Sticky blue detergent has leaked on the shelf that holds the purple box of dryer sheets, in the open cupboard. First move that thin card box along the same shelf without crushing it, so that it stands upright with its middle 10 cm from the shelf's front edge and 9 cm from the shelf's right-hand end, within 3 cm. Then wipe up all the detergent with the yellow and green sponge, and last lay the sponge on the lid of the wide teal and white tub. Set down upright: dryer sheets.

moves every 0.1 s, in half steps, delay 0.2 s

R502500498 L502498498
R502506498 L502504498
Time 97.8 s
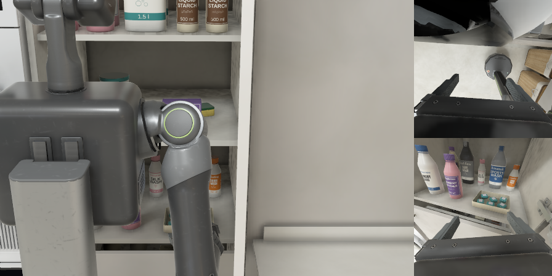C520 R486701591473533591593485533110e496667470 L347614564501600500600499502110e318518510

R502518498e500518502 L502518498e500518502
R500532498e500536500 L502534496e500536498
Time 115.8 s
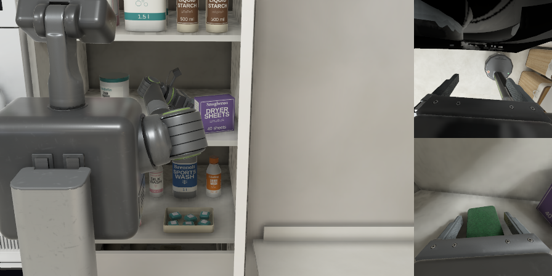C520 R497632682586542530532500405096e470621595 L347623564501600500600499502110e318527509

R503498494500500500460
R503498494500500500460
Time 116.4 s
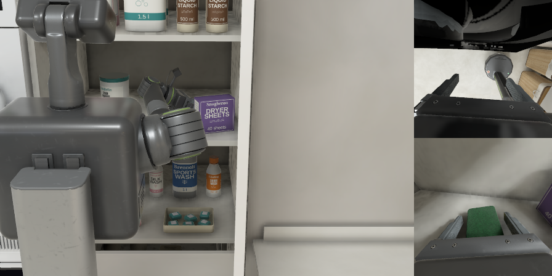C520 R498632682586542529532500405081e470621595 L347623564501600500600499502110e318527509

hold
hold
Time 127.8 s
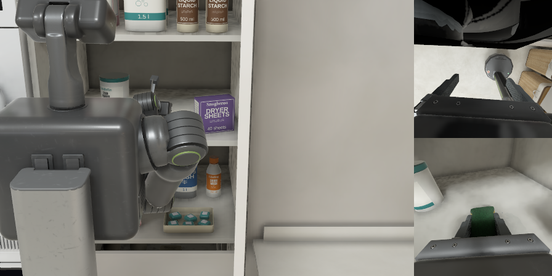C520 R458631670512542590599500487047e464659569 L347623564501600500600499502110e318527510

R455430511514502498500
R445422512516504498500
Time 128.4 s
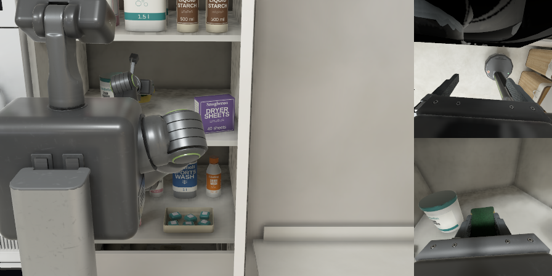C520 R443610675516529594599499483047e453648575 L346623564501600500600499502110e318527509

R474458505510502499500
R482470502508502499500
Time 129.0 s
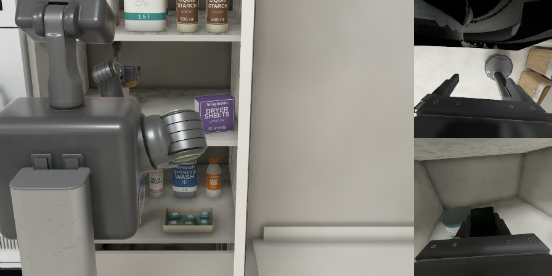C520 R433599678519521596598500481047e447639578 L347623564501600500600499502110e318527509

R492496515500496500500
R477492533500492500500
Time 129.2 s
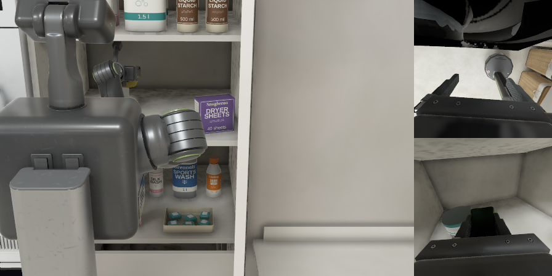C520 R434599678519521596598500481047e447639578 L347623564501600500600499502110e318527509

R465490548500488500500
R456492559500484502500
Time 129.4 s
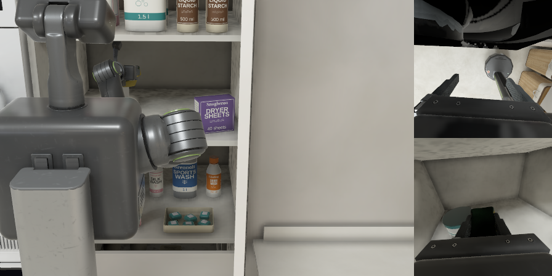C520 R431598682516521597599500484047e447636580 L347623564501600500600499502110e318527509

R453494566500484500500
R453498566500484500500
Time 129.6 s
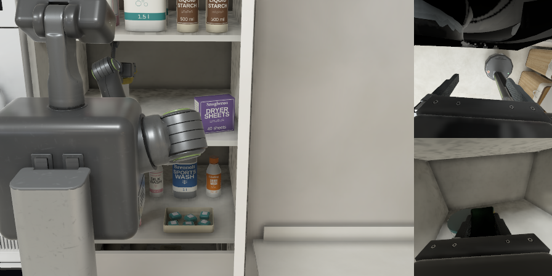C520 R426597689510521597599500489047e449630584 L347623564501600500600499502110e318527509

R456498557500486500500
R465498546500488500500
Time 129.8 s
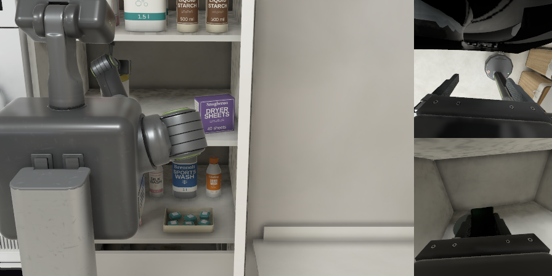C520 R420597697505521598600500495047e449623588 L347623564501600500600499502110e318527509

R475502531500490502500
R488504517
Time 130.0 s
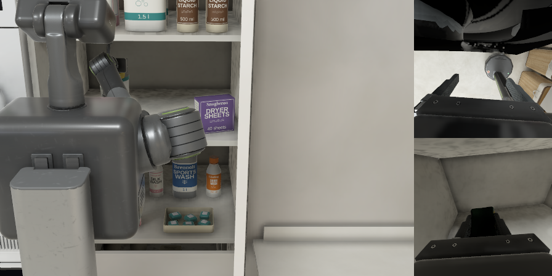C520 R416597703501521598600500499047e449615590 L347623564501600500600499502110e318527509

R497504506500496500500
hold
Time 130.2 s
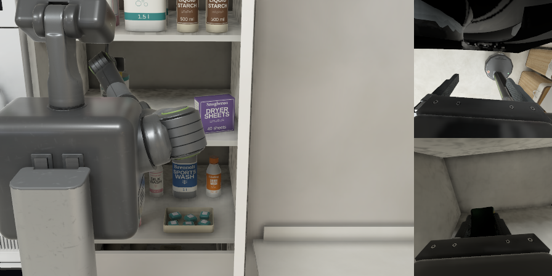C520 R414598705499521598600500501047e449611591 L347623564501600500600499502110e318527509

hold
hold
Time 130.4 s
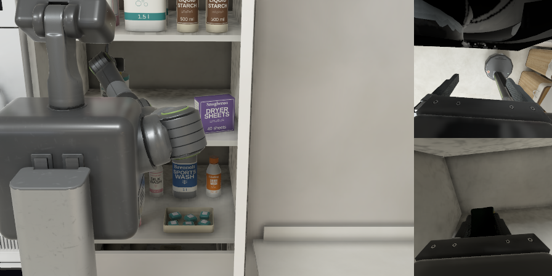C520 R414598706498521598600500502047e449611591 L347623564501600500600499502110e318527509

hold
hold
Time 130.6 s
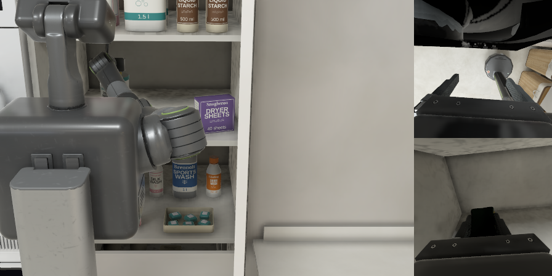C520 R414598706498521598600500502047e449611591 L347623564501600500600499502110e318527509

R503498494
R503498492
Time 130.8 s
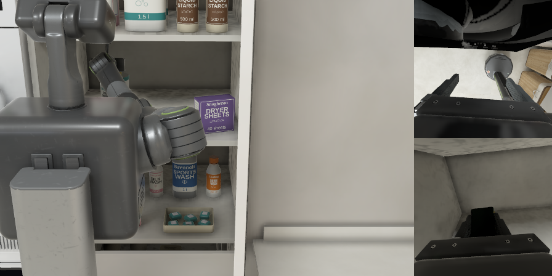C520 R413598706498521598600500502047e449611591 L347623564501600500600499502110e318527509

hold
hold
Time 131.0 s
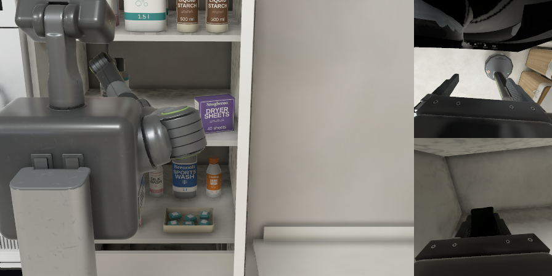C520 R413598705498521598600500502047e449611591 L347623564501600500600499502110e318527509

hold
R506498495502502500540
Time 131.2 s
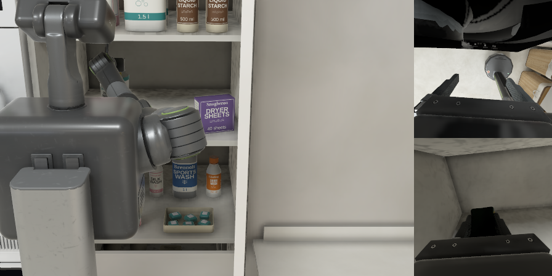C520 R413598705498521598600500502047e449611591 L347623564501600500600499502110e318527509

R506498495502502500540
R504498496500500500540
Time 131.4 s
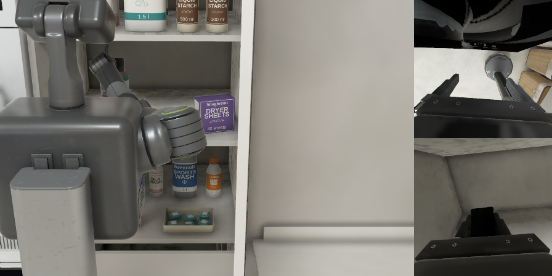C520 R414598705498521598600500502047e449611591 L347623564501600500600499502110e318527509

R504498496500500500538
hold
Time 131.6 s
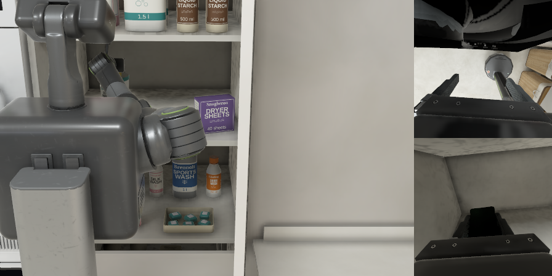C520 R413599705498521598600500502069e449611591 L347623564501600500600499502110e318527509

hold
hold
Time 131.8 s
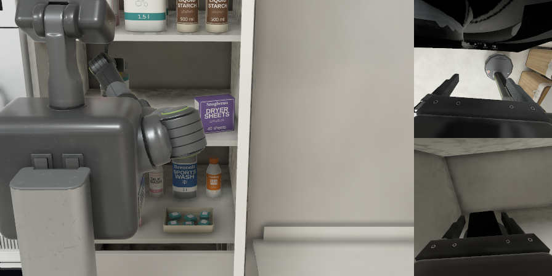C520 R413598705499521598600500501087e449611591 L347623564501600500600499502110e318527509

hold
hold
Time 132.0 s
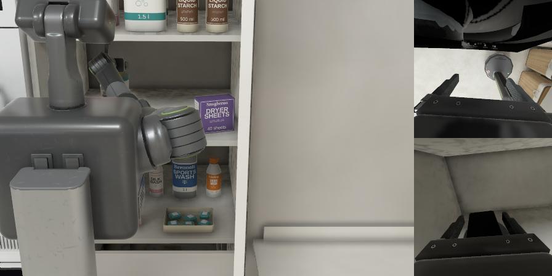C520 R413598705499520598600500501093e449611591 L347623564501600500600499502110e318527509

hold
R504498483
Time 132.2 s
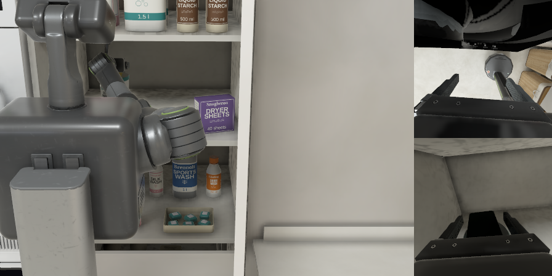C520 R413598705499520598600500501093e449611591 L347623564501600500600499502110e318527509

R504498465
R504498445
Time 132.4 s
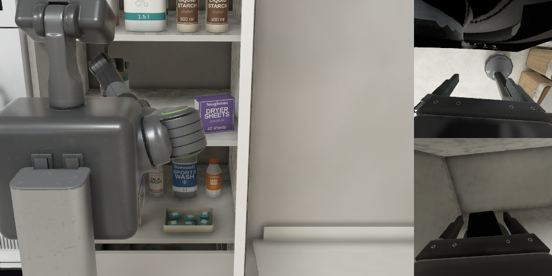C520 R413598704499520598600500502093e449613591 L347623564501600500600499502110e318527509

R504496429
R511498418
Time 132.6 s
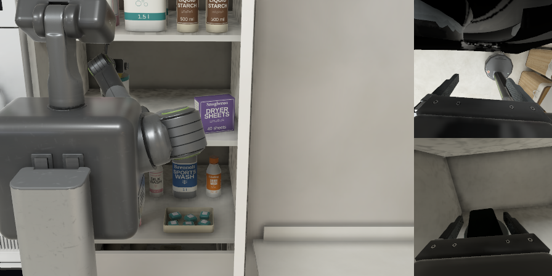C520 R414598699498521598600500502093e448620588 L347623564501600500600499502110e318527509

R526500411498500500500
R547500414496500500500
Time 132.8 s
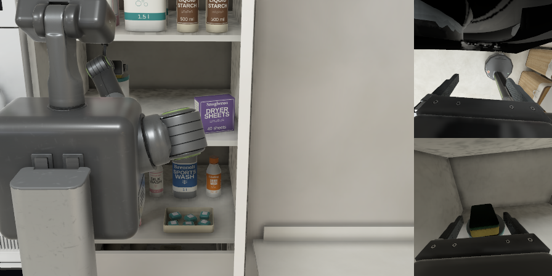C520 R414598691498520598600500502093e447628584 L347623564501600500600499502110e318527509

R569502428496500500500
R578504441496500500500
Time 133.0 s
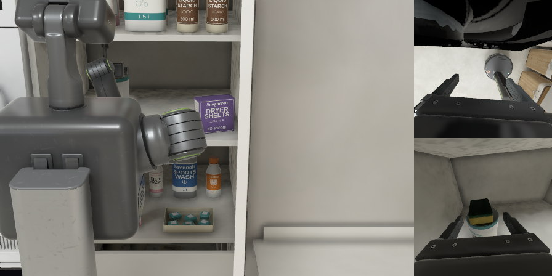C520 R419598681498522598600500502093e446636579 L346623564501600500600499502110e318527509

R575504452496502500500
R560502459496502500500
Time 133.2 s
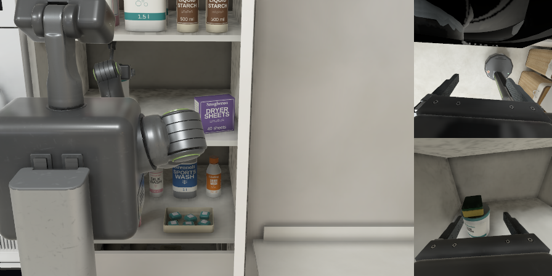C520 R425599676498523597600500502093e447639578 L346623564501600500600499502110e318527509

R545502469496500498500
R528500479
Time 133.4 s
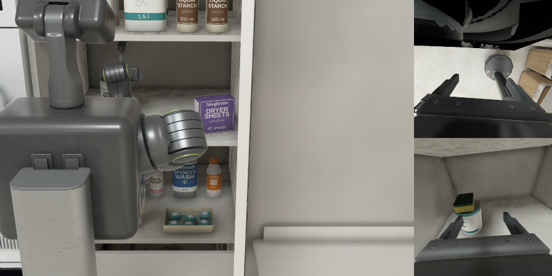C520 R432599671498524597600500502093e449643576 L347622564501600500600499502110e318526509

R513498489
hold
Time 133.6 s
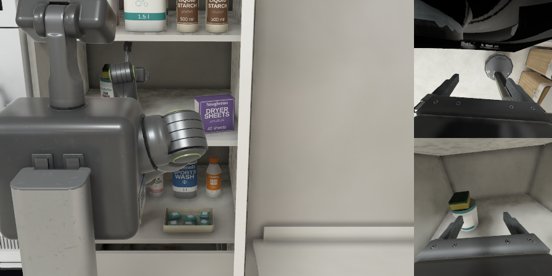C520 R436600668498526597600500502093e451645576 L347623564501600500600499502110e318527509

hold
hold
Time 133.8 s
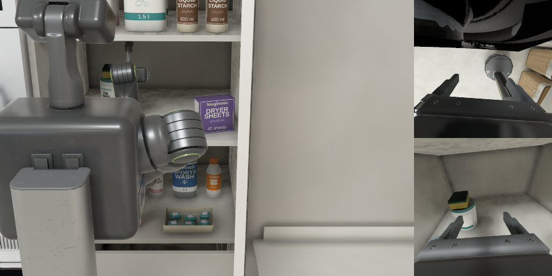C520 R437600668498526597600500502093e452646576 L346623564501600500600499502110e318527509

hold
R504498498
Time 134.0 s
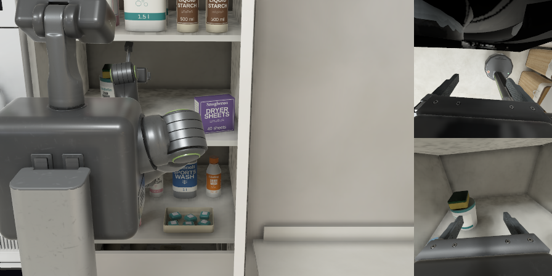C520 R437600668498526597600500502093e452646576 L346623564501600500600499502110e318527509

R504498500
hold
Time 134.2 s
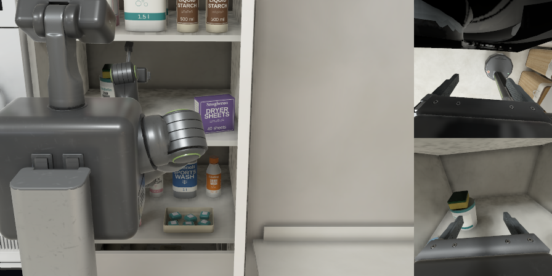C520 R437600668498526597600500502093e452646576 L347623564501600500600499502110e318527509

hold
hold
